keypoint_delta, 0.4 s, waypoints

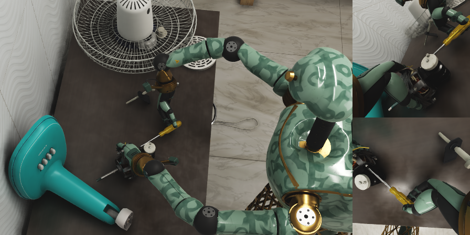R 35 1568 884, 41 37 -83, -29 92 27, 10, tips 11 26 105, 16 49 106, 3 50 105. L -88 1567 763, -12 99 12, 61 17 -78, 71, tips 3 0 103, 19 -84 106, 4 -81 105. Camera 1615, 3 86 50, 100 -3 0

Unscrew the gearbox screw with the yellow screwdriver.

R502499499495511501501492496t502517495i501485494m500496498 L500504500492498512511503490t512452490i498531502m500517499
